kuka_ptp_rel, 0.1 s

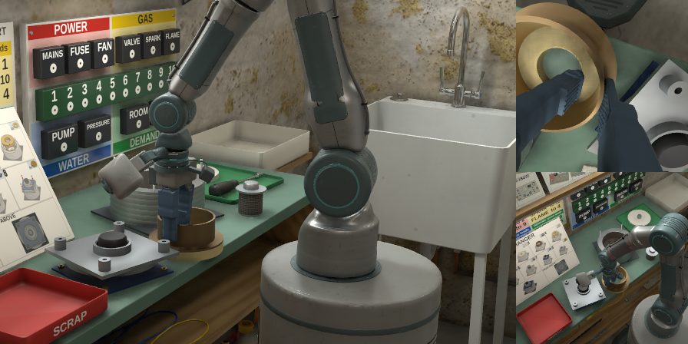R joints -7 9 140 0 31 13, 361 43 50, 1 0 -100, 10 99 0, 24. Torso joints 75. Base. Camera -357 1470 632, 34 -90 -27, -93 -36 4

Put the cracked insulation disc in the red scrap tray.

PTP_REL {A1 -0.08, A2 -0.35, A3 -0.09, A4 -0.01, A5 0.43, A6 0.09}
